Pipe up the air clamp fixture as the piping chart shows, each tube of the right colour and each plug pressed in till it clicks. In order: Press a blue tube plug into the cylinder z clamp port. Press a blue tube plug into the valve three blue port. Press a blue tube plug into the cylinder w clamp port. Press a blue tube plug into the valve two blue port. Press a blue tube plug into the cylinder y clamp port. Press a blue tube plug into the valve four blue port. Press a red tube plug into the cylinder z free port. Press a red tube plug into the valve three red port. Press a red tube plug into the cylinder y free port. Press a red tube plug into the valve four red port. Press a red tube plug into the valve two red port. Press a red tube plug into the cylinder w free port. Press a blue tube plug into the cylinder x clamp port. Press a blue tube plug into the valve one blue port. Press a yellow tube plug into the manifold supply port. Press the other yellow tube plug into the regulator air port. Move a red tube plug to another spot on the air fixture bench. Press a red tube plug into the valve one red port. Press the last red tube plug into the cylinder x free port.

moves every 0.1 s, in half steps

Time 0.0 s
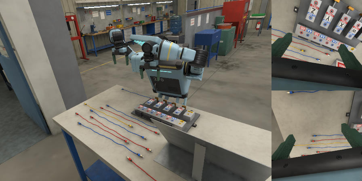C527 R459596559500600499587500451110e443555633 L512608499499600500587501452110e584574481

hold
R500492500 L500492500e491514493
R502476502e510474505 L500476502e478528484
R502462502498500500500e515456509 L500460502498500502500e473526484
R500456502e513448509 L502454500e473514492
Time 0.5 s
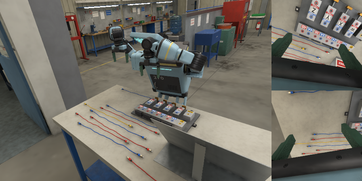C527 R459590559500600498587499451110e445550634 L513601499498600499587501451110e581578479

R500462500e508450503 L500462500500500500500e478506498
R498478498502500500500e506464497 L498482498502500498500e486502501
R498496496 L498500498e492502501
hold
R500500500 L500500500
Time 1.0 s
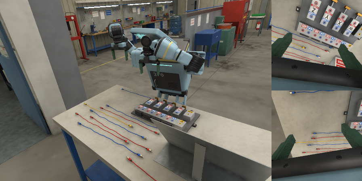C527 R459586558500600499587499451110e446542634 L512598498499600500587501451110e578579478

hold
hold
B500501500
B501504498
B502509496
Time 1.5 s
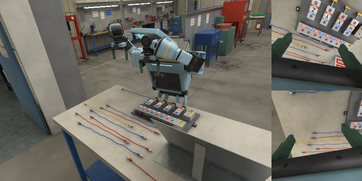C527 R459586558500600499587499450110e447542634 L513598498499600499587500451110e578579478

B504514493
B505519491
B506524489
B507528487
B508531485
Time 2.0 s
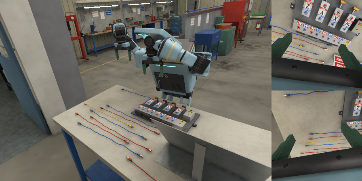C527 R467586554500600499585499447110e456542630 L518598491499600499585500447110e582579469

B509533484
B509535483
B509536483
B510536483
B510536483
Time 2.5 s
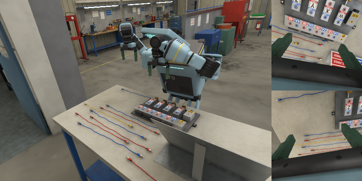C527 R479586545500600499581499442110e472542623 L526598480499600499582501442110e588579454

B509535483
B508533484
B508530486
B507526488
B506522490
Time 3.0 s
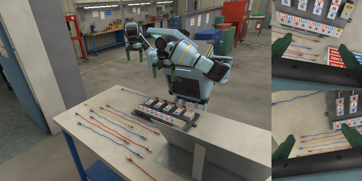C527 R489586538500600499578500437110e487542615 L532598470499600500578501438110e592579440

B504517492
B503512494
B502507496
hold
hold
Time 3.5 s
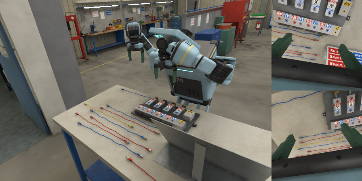C527 R491586536500600499577500436110e492542612 L533598467499600500577501437110e593579436

hold
hold
hold
hold
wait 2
R498500500
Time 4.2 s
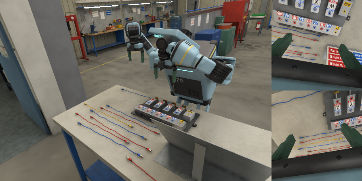C527 R491586536500600499577499436110e491542612 L533598467499600500577501437110e593579436

R492498497496502502500
R479496494492504503500
R467494493486506505500e501506514
R453492492483506508500e504508520
R439486491479508510500e500512524
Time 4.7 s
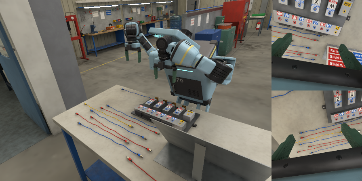C527 R484585534496599490575496433110e491543615 L533598467499600500577501437110e593579436

R425482493475512514500e498518528
R411480496471514517500e499520532
R396476501468514521500e499524536
R382472508466514525500e497528538
R369470520466516527500e497534538
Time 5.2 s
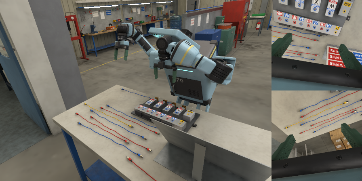C527 R458579533478591465567488427110e491550624 L533598467499600500577501437110e593579436

R360468532468518529500e496536541
R353468545469520535500e496542541
R349470560471520539500e496546541
R346478574475520538500e491550537
R349484584480520542500e491552537
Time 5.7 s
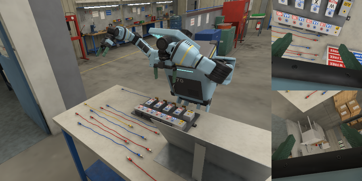C527 R419571546446567449558485420110e489561634 L533598467499600500577501437110e593579436

R352494592484518544500e489556533
R360502595490518543500e486558527
R368512598498518544500e484560522
R380524593504514544500
R395532582508512543500e481560510
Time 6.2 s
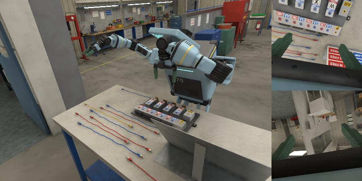C527 R382572570419536454549500413110e484577640 L533598467499600500577501437110e594579436

R406540571514508543500e482556506
R419546555520504540500e480556500
R431550536524502540500e473556492
R441554517527498538500e475554488
R454556498531492535500e475548484
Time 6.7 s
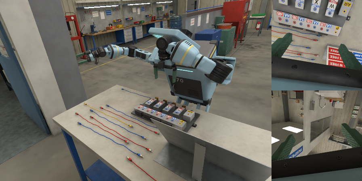C527 R361585583409510460541533415110e478592640 L533598467499600500577501437110e593579436

R464556483533488535500e476546482
R473554468533486533500
R480554456533484529500
R489550449535480527500
R497548444533480527500
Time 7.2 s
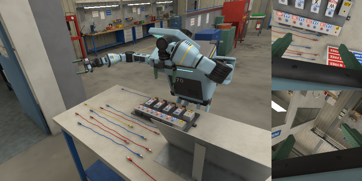C527 R354600573415497448536568437110e472602633 L533598467499600500577501437110e593579436

R503548442532478523500
R507544441530478521500
R511542445528480520500
R514536449526480518500e486512479
R514532455521482514500e486506481
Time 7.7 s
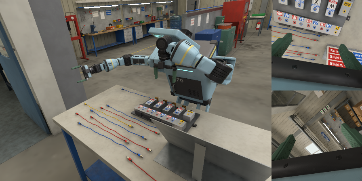C527 R357611558427497431529589465110e467608627 L533598467499600500577501437110e594578436

R513526463517484513500e487500485
R511526467515486511500
R508516477513490509500
R507514483508492505500
R505506492504496502500
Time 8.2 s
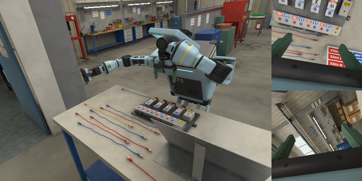C527 R359617550436499423523595480110e465608623 L533598467499600500577501437110e593579436

hold
hold
hold
R506500497505494490460
R511498493510488479460
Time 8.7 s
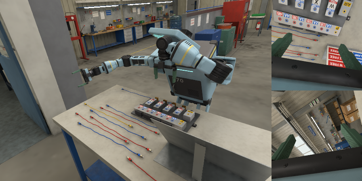C527 R360617549438503422527595482100e465608623 L533598467499600500577501437110e593579436

R517496492512486473460
R525498488515484471460
R531498487517484470500
R537498485519486470500
R541498484521488470500
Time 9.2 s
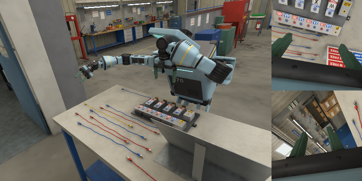C527 R368616546453530417551586502046e464604622 L533598467499600500577501437110e593579436

R541498482522488472500
R543500482522488472500
R542500480524488474500e490478481
R541500482524488476500e490474477 Le502496502
R541498482526490478500
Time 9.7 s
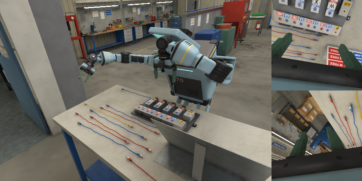C527 R379616542473556422569568525046e463598618 L533597467499600499577501437110e594578436

R541502484526490480500
R543498482526490480500
R543502484528492481500
R543500482529492483500
R543500482531494485500
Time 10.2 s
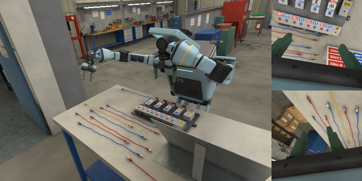C527 R390616538490578438576546546046e460593610 L533598467499600500577501437110e594578436

R541500482531494487500
R541500484531494489500
R541502484531494489500
R541502484529496491500
R541504484532496495500
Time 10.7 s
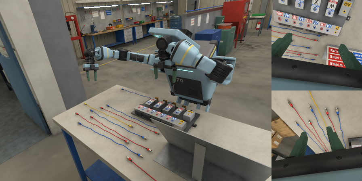C527 R402616534501593463577523560046e459587601 L533598467499600500577501437110e594578436

R539508485532496497500
R539510483532494499500e499476466
R537514485532496499500e503474470
R537516485530496501500
R535520487530496503500
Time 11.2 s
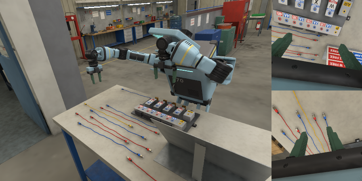C527 R412619530501600492574504567046e459582593 L533598467499600500577501437110e594578436

R533524487531496507500
R529530489531496509500
R523532490529496509500
R521536492529496511500
R517536492529496513500
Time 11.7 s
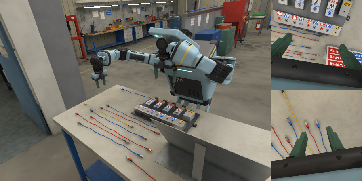C527 R419628527492598520572492568046e458581585 L533598467499600500577501437110e594578436

R516538495527496516500
R512540495526496518500
R510540495524494520500
R508540495524494522500
R508542497524494522500
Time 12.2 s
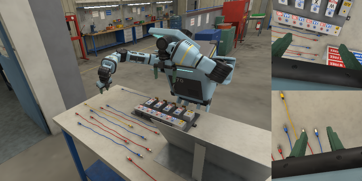C527 R423638526474587542571488569046e458582576 L533598467499600500577501437110e594578436

R508542497522494524500
R506542497520492524500
R506540497518492526500
R506540497519492528500
R504540498517492529500
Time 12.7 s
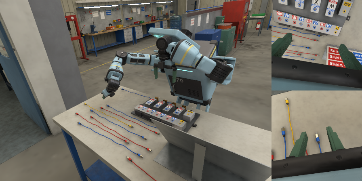C527 R424650525451568555569492572046e459585567 L533598467499600500577501437110e594578436

R504536496515490529500
R504530496513490531500
R504530498510492525500
R506536499
R504528500
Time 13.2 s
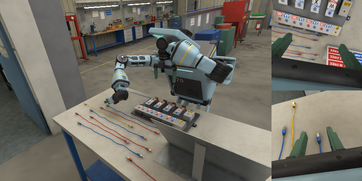C527 R425659524434550556565500576046e460591559 L533598467499600500577501437110e594578436

R500514500
hold
hold
hold
R489522507498498498480
R479544514
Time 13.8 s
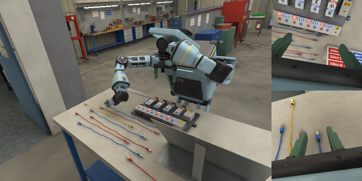C527 R425662525434551556565500576045e459593559 L533598467499600500577501437110e594578436

R483542512
R492528503
R500516498
R502510500
hold
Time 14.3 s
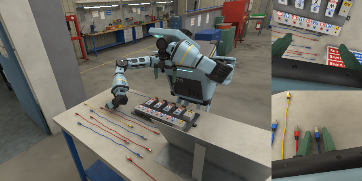C527 R422670526434551556564500576026e459597558 L533598467499600500577501437110e594578436

hold
R500502500500500500474
hold
hold
hold
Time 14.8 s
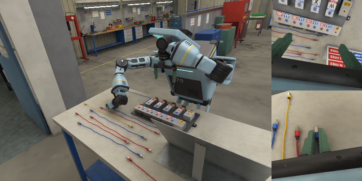C527 R422670526434550555564501577011e459597558 L533598467499600500577501437110e594578436

R500502502500500498500
hold
hold
R506482499
R514462499500500498500e501472508
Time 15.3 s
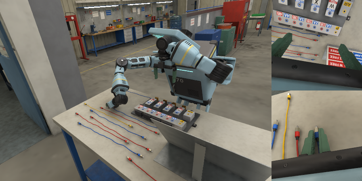C527 R423667526434551555564500577010e459597559 L533598467499600500577501437110e594578436

R518446494491498487500e498458526
R522440494484496475500e495452553
R526430494479496470500e496452563 Le500502500
R532428493479496468500
R541426488479496468500
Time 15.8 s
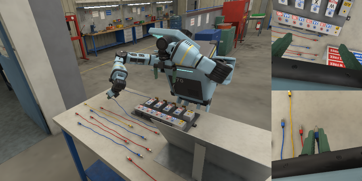C527 R431649524447573543561497580010e458585572 L533598467499600500577501437110e594578436

R551432485481496468500
R563446482481496468500
R571458482479496468500
R577468481479496468500e502490526
R580478479479496468500e504488520
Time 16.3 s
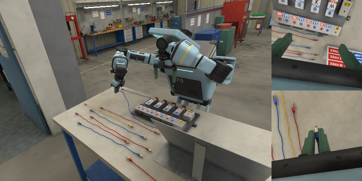C527 R449637520471592525555495583010e459580582 L533598467499600500577501437110e594578436

R586488476479496468500
R586494476481496468500
R588500478481496468500
R586504478479496468500
R586506478479496466500
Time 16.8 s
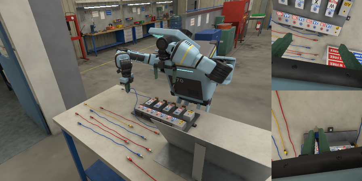C527 R473636514499600506550495586010e458581586 L533598467499600500577501437110e594578436

R586506476479494466500
R588510476479496468500e497514508
R588514476479496468500
R584520478479496468500
R578526479479496466500
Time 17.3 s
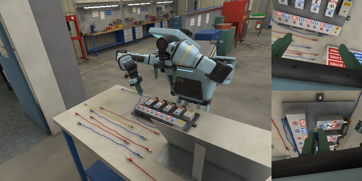C527 R496639508529595489545497589010e457586588 L533598467499600500577501437110e594578436

R563536482479496468500
R545542488479496470500
R532542493486496481500
R520536494
R512522497
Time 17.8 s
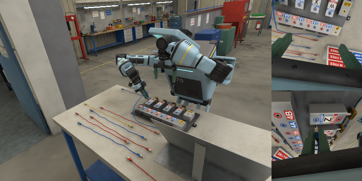C527 R506648506545587479541500591010e456595590 L533598467499600500577501437110e594578436

hold
hold
R498500500
hold
hold
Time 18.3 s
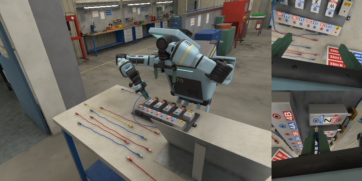C527 R506649506545587479541500591010e456595590 L533598467499600500577501437110e594578436

hold
hold
hold
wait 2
R502510502498500496500
R502520502497500492500
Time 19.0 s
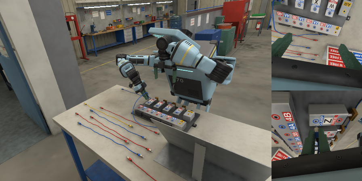C527 R507650506547586479541500591010e456596590 L533598467499600500577501437110e594578436

R502520502497502494500
R500516500
R500516500
R500518500e500498498
R500520500
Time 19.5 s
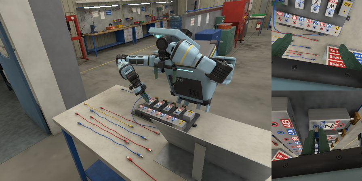C527 R506654506548585477542500591010e456598591 L533598467499600500577501437110e594578436

R500524500
R500528500
R502528500
R500526500
hold
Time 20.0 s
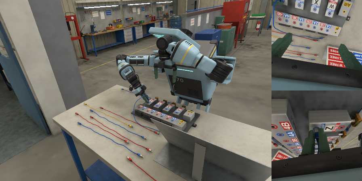C527 R506656506549584476542501591010e455598592 L533598468499600500577501437110e594578436

hold
R500512500502500502500
R500500500500500500500
R500498500
hold
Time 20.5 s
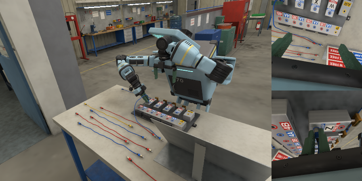C527 R506656506549584477542500591010e455599592 L533598467499600500577501437110e594578436

hold
hold
hold
R500498500500500500513
R500500500
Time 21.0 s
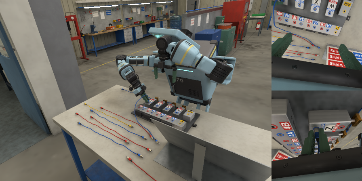C527 R507655506549584477542501591019e455599592 L533598467499600500577501437110e594578436

hold
hold
hold
hold
hold
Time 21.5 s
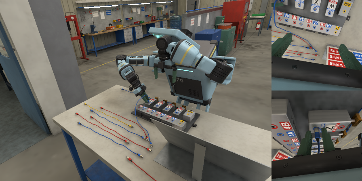C527 R506656506549584476542501591023e456599592 L533598467499600500577501437110e594578436

hold
hold
hold
hold
hold
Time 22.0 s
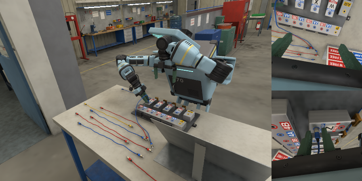C527 R506656506549584477542501591023e456599592 L533598467499600500577501437110e594578436

hold
hold
hold
R490482505 L517496490498500502500e521492490
R479462510 L536492479496500502500e547478482
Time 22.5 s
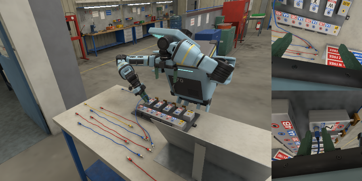C527 R505653507549584476542501591023e456598593 L535597466498600499577501437110e595578435

R469444515 L555490469494500505500e572468476
R465434515 L567492462e588462476
R472416502493490509500 L578492455496500502500e606464476
R483402489486480519500 L588494448496500502500e621462483
R492394481484476524500 L596496445496500504500e623476487
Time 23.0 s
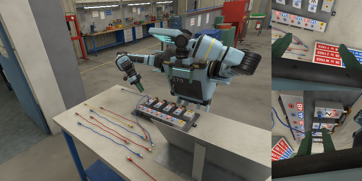C527 R498631508544586475533511594023e457592597 L556595454495600494577500437110e621568429

R496394476484476524500 L596498445496500504500e613506484
R498396474484474524500 L594500447496500502500e601522487
R498398472482474524523 L592502446494500503500e600526493
R499400466482476524500 L592506448494500503500
R500400458482476526500 L592512448496500502500
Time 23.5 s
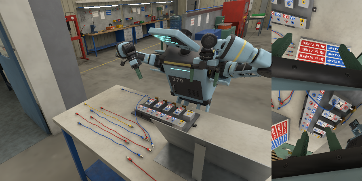C527 R498603500530590469506531595046e459579588 L581596441491599490577501436110e650573427

R501408446484476525500e517446446 L590526450496500502500
R502418434484476524500e523446438 L582542453496500502500
R503432419482476524500 L567562462496500502500
R502446409482476524500 L550576471494498503500
R501460401482476524500 L530576481494500503500
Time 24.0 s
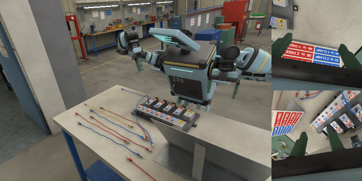C527 R499584479518590460476544587046e465567570 L600612431488598486577500437110e674588431

R503470397482476524500 L519570488496500502500
R503482393482476524500 L511556493
R503492393482476526500 L508540497
R502504391480476526500 L504522500
R505516395480478524500
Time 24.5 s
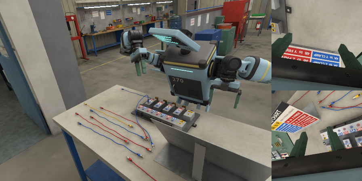C527 R500581450509585449447548570046e474564549 L602623429487598485577500436110e681595434

R503530397482476524500
R503544403482476524500e521522446
R502562413480476524500
R503574425480476526500
R503588442482476526500
